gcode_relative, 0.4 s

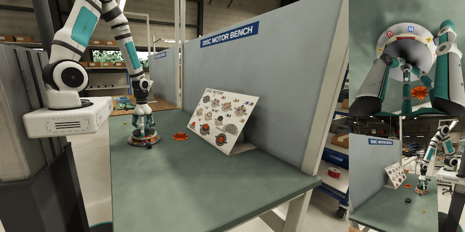R 313 220 67, 0 0 -100, 96 26 0, 21, tips 0 -19 146, 100 -33 140, 10 15 146, -11 14 146, -90 -29 144. Base. Camera 334 -635 389, 17 94 -28, 98 -18 -1

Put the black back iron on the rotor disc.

G91 G1 X0.0 Y-0.3 Z-2.8 A0.0 B0.0 C0.0 S6.3
M100 (thumb) 0.0 -11.7 7.4
M100 (index) -1.2 0.1 -0.2
M100 (middle) 7.0 9.3 6.7
M100 (ring) -6.1 9.0 6.3
M100 (little) 1.1 -0.1 0.1
